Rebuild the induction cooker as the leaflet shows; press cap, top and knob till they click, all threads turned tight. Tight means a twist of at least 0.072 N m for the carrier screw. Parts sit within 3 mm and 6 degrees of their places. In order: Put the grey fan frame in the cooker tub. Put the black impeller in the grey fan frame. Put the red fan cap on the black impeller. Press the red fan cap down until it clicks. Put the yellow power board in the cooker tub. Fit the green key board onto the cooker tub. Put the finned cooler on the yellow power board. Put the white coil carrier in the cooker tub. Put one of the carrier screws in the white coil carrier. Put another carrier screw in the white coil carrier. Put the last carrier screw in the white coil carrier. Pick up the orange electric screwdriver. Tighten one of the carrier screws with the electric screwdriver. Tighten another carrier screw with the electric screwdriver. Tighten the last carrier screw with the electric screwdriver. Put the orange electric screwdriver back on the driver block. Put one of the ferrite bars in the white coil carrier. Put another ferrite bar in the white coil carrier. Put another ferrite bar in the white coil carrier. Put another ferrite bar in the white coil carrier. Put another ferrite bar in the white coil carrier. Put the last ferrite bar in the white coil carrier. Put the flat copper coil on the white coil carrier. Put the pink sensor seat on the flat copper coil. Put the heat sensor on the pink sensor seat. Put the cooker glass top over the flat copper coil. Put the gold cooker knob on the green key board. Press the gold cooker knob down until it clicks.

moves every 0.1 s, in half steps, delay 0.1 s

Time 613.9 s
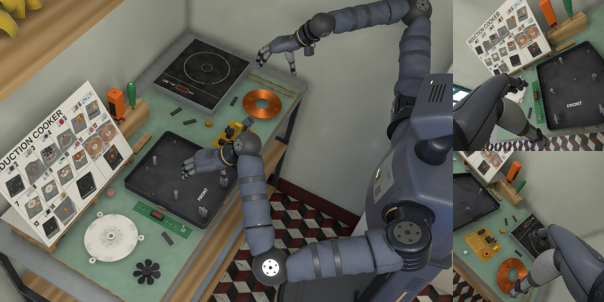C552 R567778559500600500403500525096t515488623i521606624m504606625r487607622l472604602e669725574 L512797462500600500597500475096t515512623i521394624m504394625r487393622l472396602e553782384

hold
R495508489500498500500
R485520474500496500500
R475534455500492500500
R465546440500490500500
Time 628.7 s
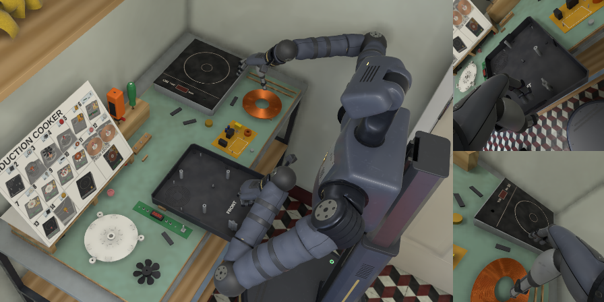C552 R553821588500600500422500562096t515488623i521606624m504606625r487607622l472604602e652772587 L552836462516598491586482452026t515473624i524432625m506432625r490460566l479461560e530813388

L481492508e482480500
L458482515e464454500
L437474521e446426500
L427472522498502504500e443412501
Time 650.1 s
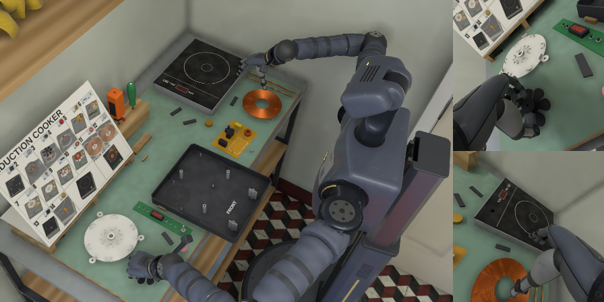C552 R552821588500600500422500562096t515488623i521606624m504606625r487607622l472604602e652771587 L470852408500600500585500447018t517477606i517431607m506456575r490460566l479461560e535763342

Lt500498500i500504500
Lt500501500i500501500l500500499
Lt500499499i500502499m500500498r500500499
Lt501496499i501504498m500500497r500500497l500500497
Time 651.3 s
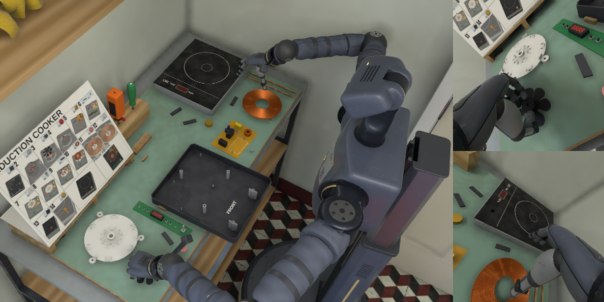C552 R552821588500600500422500562096t515488623i521606624m504606625r487607622l472604602e652771587 L470852408500600500585500447013t517473606i517434608m507456567r490460559l479460553e535763342

L501448508
L505432523
L513434544500504500500m500499498r500499499l500499499
L520450571500508500500e478484518
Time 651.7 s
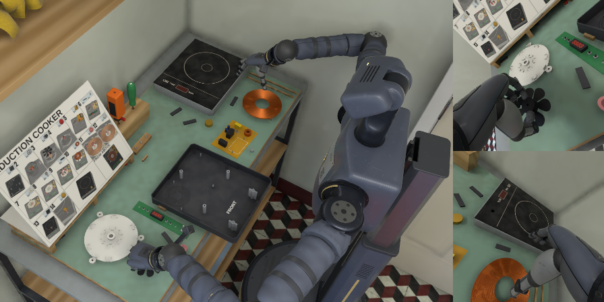C552 R553821588500600500422500562096t515488623i521606624m504606625r487607622l472604602e652771587 L471841411500600500585500447013t517473607i517434608m507456564r490459557l478459552e537760340

L524472591500510500500e461484540
L524488602500510500500r500499499e452496547
L526498602500508500500e451502555
L528500602500508500500
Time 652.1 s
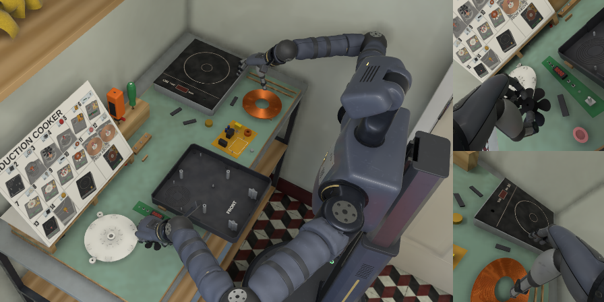C552 R552821588500600500422500562096t515488623i521606624m504606625r487607622l472604602e652772587 L476836431500600500581500441014t517473607i517434608m507455563r490458556l478458551e530758347

L528500602500510500500
L528500602500510500500
L526498602500510500500e457504576
L526500602500510500500e460502580
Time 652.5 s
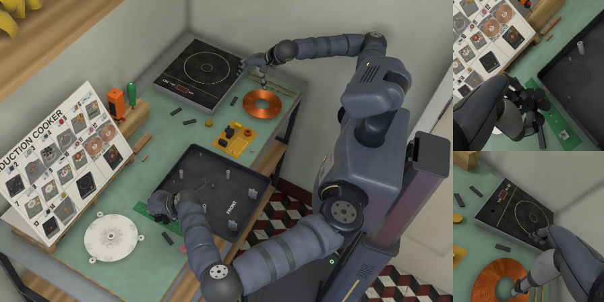C552 R552821588500600500422500562096t515488623i521606624m504606625r487607622l472604602e652772587 L482836452500600500577500436014t517473607i517434608m507455563r490458556l478458551e520759361

L526498602500510500500e464502586
L528500602502510500500
L528500602502510500500
L528500602500510500500
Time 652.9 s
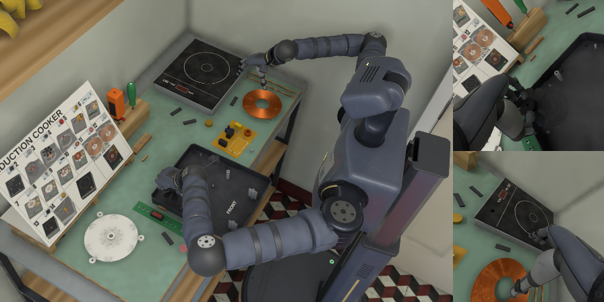C552 R552821588500600500422500562096t515488623i521606624m504606625r487607622l472604602e652772587 L487836474500600500572500430014t517473607i517434608m507455563r490458556l478458551e512760379

L526500602500508500500e485506597
L526498602500508500500e491504596
Re500502500 L526498602502510500500e497504592
L529502600502510500500e501510591
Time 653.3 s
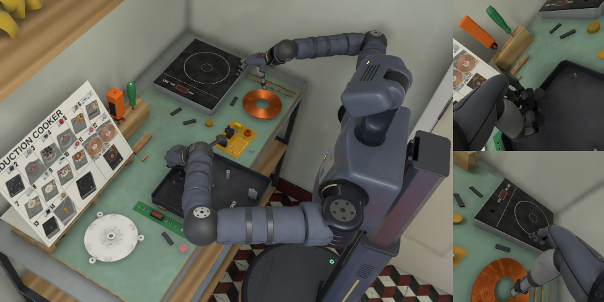C552 R552821588500600500422500562096t515488623i521606624m504606625r487607622l472604602e652771587 L493835496500600499567499426014t517473607i517434608m507455563r490458556l478458551e509762398

L527500600500510502500e507508591
L526498602500510502500e515508596
Re500492500 L526498602502510500500e521508593
L529500600502510500500
